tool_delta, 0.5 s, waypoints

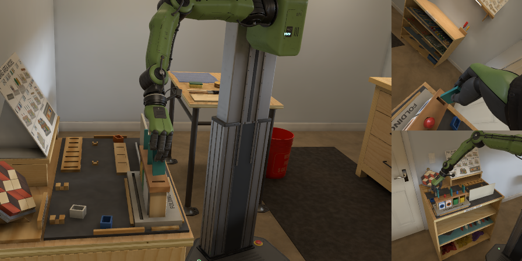R -62 482 1101, -8 100 -6, 35 -3 -94, 4, tips 15 37 125, 21 57 126, 4 56 126, -10 40 66. Base. Camera 701, 3 34 94, 100 -8 0

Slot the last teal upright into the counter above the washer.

R504499513501493509496t501512496i499493498m500495498r500500500 B500500500
